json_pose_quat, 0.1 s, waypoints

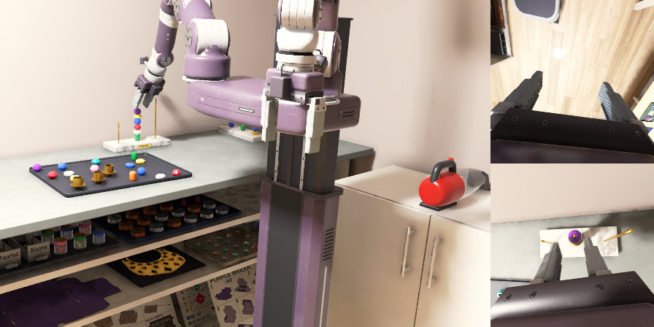R -93 -741 169, 5 -53 -84, -100 -10 0, 39. L 323 364 309, 0 0 -100, 0 100 0, 94. Base. Camera 1077 1025 534, -67 -69 -26, -72 69 5
{"right": {"position": [-0.093, -0.741, 0.169], "rotation": [0.189, 0.712, -0.645, 0.205], "gripper": 0.039}, "left": {"position": [0.323, 0.364, 0.309], "rotation": [0.000, 0.000, -1.000, -0.001], "gripper": 0.094}, "base": [0.000, 0.000, 0.000]}

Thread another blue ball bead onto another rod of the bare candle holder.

{"right": {"position": [0.025, -0.688, 0.149], "rotation": [0.150, 0.788, -0.559, 0.211]}, "left": {"position": [0.323, 0.363, 0.309], "rotation": [0.000, 0.000, -1.000, 0.001]}}
